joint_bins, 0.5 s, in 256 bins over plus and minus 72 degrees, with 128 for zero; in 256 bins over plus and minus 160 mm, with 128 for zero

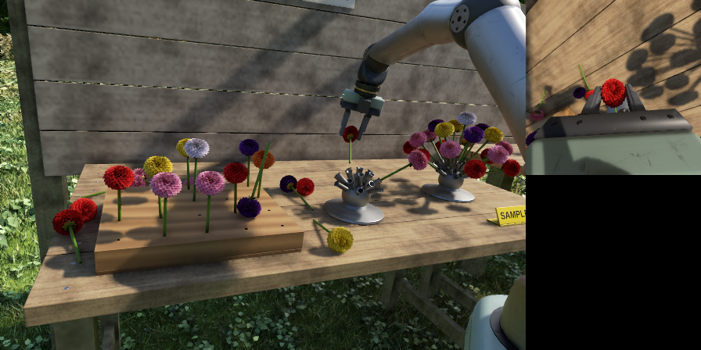R joints 44 40 -5 65 11 65 11, 513 -474 174, 20 -5 -98, -88 -46 -15, 43. Torso joints 422. Base. Camera 205 537 349, 49 -82 -30, -84 -53 8

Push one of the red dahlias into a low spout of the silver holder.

132 134 128 126 129 124 124 91 128 128 128 128
